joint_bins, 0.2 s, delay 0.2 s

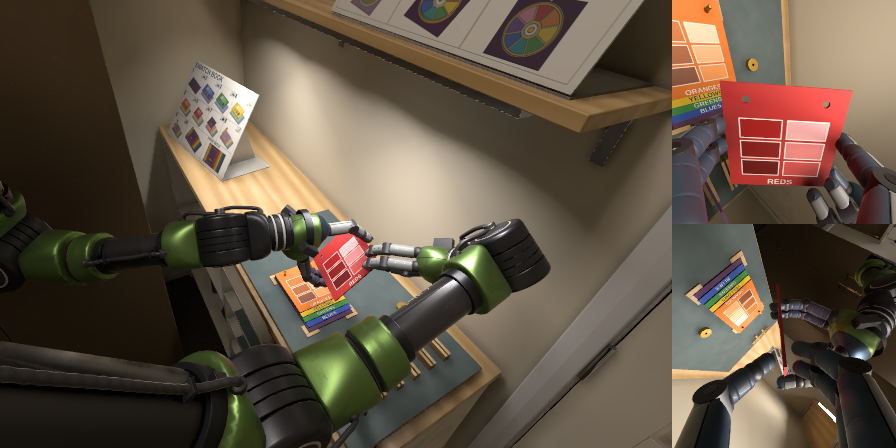R joints -4 32 76 -143 96 45, 592 -8 1095, -48 76 -44, -71 -4 70, 16, tips 0 -17 146, 12 16 147, -12 16 147. L joints -29 -11 117 -52 -29 -133, 561 52 1064, 74 -6 -67, 66 -12 74, 103, tips 0 61 145, 12 -60 146, -12 -60 146. Torso joints 735. Camera 263 -350 1527, 44 66 -61, 87 -48 11

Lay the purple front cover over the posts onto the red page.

136 112 155 126 124 111 33 128 128 128 128 128 128 128 128 128 133 132 130 159 109 101 179 128 128 128 128 128 128 128 128 128 128
